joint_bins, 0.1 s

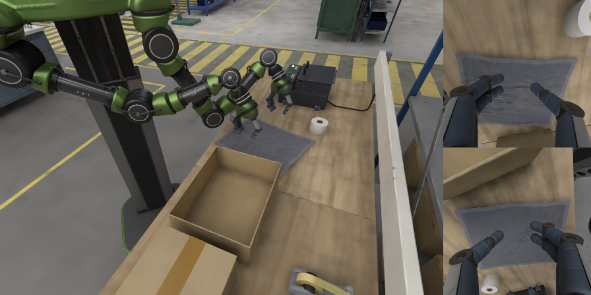R joints -76 55 55 -24 -79 -133, 287 474 988, -8 6 -100, -87 -49 4, 44, tips 0 -31 145, 12 30 147, -12 30 147. L joints 87 20 116 37 -107 142, 176 690 978, 4 1 -100, 88 47 4, 44, tips 0 31 145, 12 -30 146, -12 -30 146. Torso joints 580. Camera 975 139 1573, -72 23 -66, 35 94 -5

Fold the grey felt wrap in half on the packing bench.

128 128 128 128 128 128 90 128 128 128 128 128 128 128 128 128 128 129 128 128 127 129 90 128 128 128 128 128 128 128 128 128 126
